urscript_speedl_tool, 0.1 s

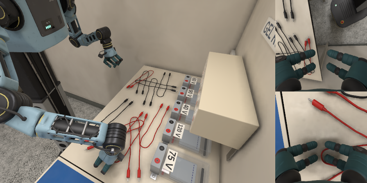R -129 577 269, -25 95 16, 52 0 85, 14, tips 19 -15 109, 19 15 109, -19 15 109, -19 -15 109. L -161 449 820, 21 97 -12, -81 24 54, 24, tips 19 20 109, 19 -20 109, -19 -20 109, -19 21 109. Base. Camera 580, -1 63 78, 100 2 0

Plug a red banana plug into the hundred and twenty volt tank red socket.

speedl(in_tool([-0.006, -0.002, 0.020, 0.00, 0.00, 0.00]), a=5) # right
rq_move(222) # right
set_thumb([0.000, 0.000, 0.000]) # right
set_index([0.000, 0.000, 0.000]) # right
set_middle([0.000, 0.000, 0.000]) # right
set_ring([0.000, 0.000, 0.000]) # right
speedl(in_tool([0.000, 0.000, 0.000, 0.00, 0.00, 0.00]), a=5) # left
rq_move(201) # left
set_thumb([0.000, 0.000, 0.000]) # left
set_index([0.000, 0.000, 0.000]) # left
set_middle([0.000, 0.000, 0.000]) # left
set_ring([0.000, 0.000, 0.000]) # left
set_base([0.000, 0.000, 0.00])
